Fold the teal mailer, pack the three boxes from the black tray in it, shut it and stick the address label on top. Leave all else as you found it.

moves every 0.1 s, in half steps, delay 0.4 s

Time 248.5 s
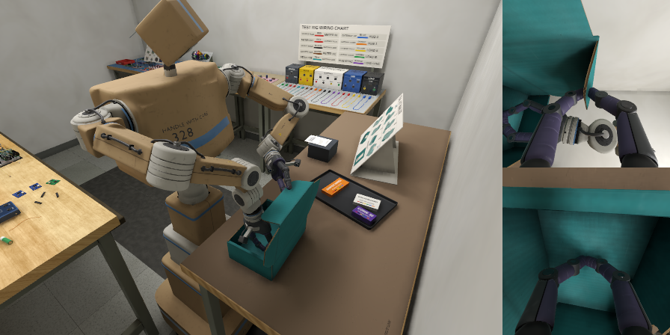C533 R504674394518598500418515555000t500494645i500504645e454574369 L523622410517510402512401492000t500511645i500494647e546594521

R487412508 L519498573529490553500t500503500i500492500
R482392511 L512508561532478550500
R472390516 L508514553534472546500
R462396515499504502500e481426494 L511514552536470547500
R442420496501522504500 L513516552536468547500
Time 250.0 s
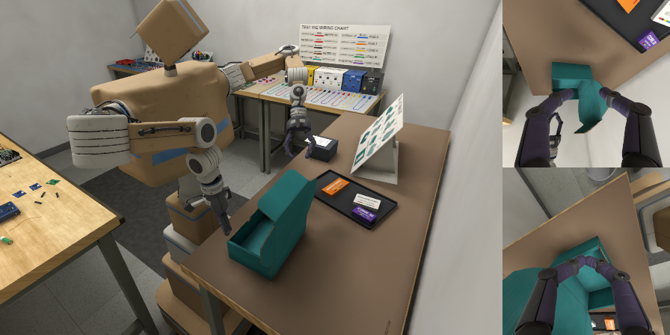C533 R474639381511599496464508593000t500492645i500504645e430548351 L541629465496578438597487477040t500528646i500472646e538561562

R419486430506568508500t500522487i500470480 L551552611524516497500e501518504
R419486430504566508500t500524484i500468475 L550550608525516495500e504512493
R426486435505560506500t500517490i500476484 L549548605525516495500e510504488
R452492460503538503500t500510494i500485491e450504499 L550548606525516495500
R478496483t500503498i500494497 L548546601524516497500
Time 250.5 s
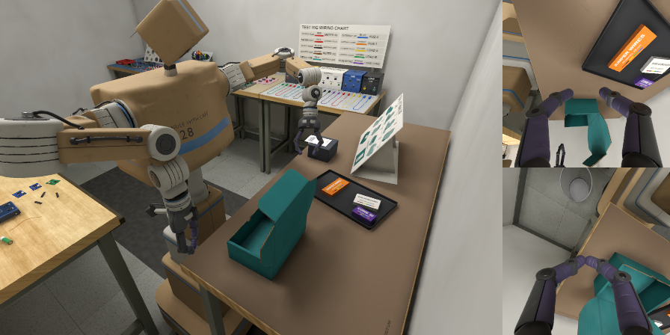C533 R454636364505600498522501597000t500492644i500505645e407546342 L554642492490589456593493464040t500528646i500472646e534565569

Rt500497500i500503501 L531528567516510497500
Rt500497500i500503501
hold
Rt500505498i500494497
Rt500517492i500477487 L498498499
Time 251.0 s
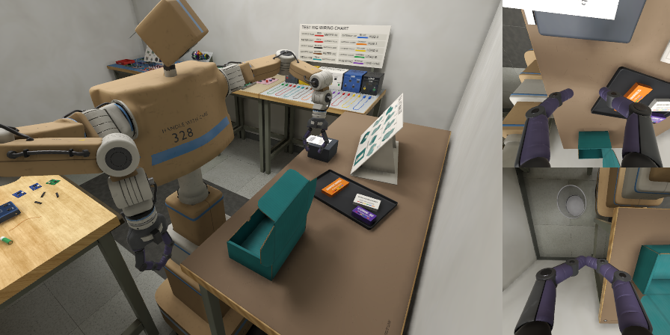C533 R439634352501600501559499580000t500493644i500504644e389549341 L567655519488596476587499451040t500528646i500472646e535567567

Rt500526485i500466475
R498498499t500519489i500473481
R497498497t500512493i500481488
R495498496t500505497i500490495
Rt500499500i500499500
